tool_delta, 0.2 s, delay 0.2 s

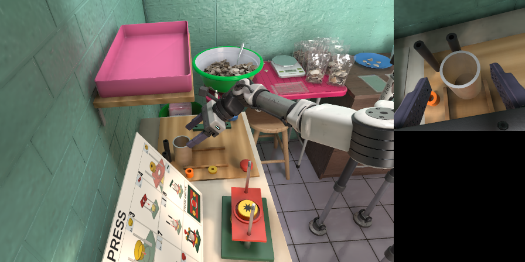R -48 559 627, -76 65 -5, -6 1 100, 76. Base. Camera 678, -3 65 76, 100 5 0

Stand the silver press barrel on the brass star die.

R498500502500500500500 B500500500
